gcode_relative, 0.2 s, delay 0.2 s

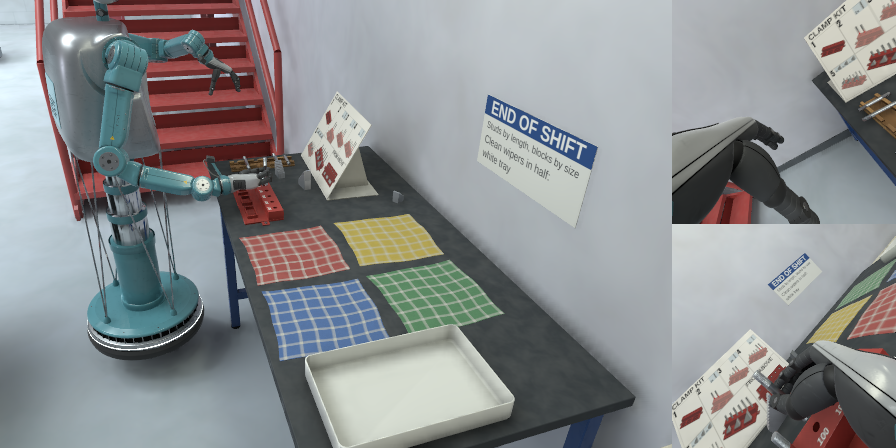R 386 -425 113, 88 47 0, 47 -88 1, 7, tips 15 36 124, 21 58 125, 5 59 125. L 473 98 249, 0 0 -100, -100 0 0, 96, tips 15 12 123, 21 -106 124, 4 -106 125. Base. Camera -324 -1927 834, 49 72 -49, 84 -55 2

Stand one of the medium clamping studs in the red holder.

T1 G91 G1 X0.0 Y0.0 Z-3.3 A0.0 B0.0 C0.0 S0.0
